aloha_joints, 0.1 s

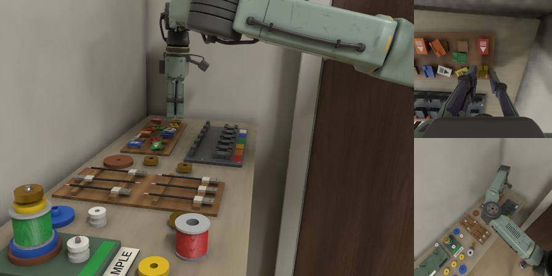R joints -11 101 96 76 78 87 105, 771 -272 48, 0 0 -100, 20 -98 0, 26. Torso joints 618. Base. Camera 420 617 276, 27 -91 -30, -96 -29 4
[-0.198, 1.771, 1.673, 1.322, 1.353, 1.521, 1.831, 0.22, 0.618, 0.000, 0.000, 0.000]

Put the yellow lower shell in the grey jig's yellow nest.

[-0.198, 1.762, 1.680, 1.325, 1.360, 1.511, 1.829, 0.22, 0.618, 0.000, 0.000, 0.000]
